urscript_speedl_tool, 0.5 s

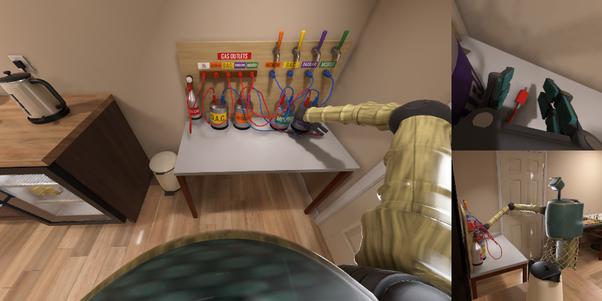R 635 632 802, 80 58 16, 19 1 -98, 59. Base. Camera 687, 0 72 69, 100 0 0

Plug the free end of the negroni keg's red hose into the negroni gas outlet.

speedl(in_tool([-0.032, 0.000, 0.022, 0.00, 0.01, -0.01]), a=5)
rq_move(177)
set_base([0.000, 0.000, 0.000])
